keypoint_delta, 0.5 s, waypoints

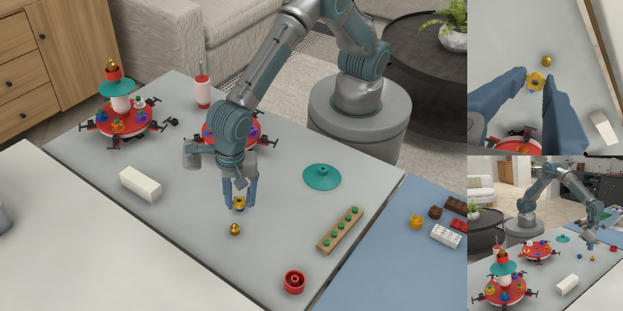R -28 800 717, -1 100 -2, -100 -1 -3, 34. Base. Camera 1640, -2 67 74, 100 3 0

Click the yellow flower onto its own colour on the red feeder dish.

R469474689467500502535501504 B500500500
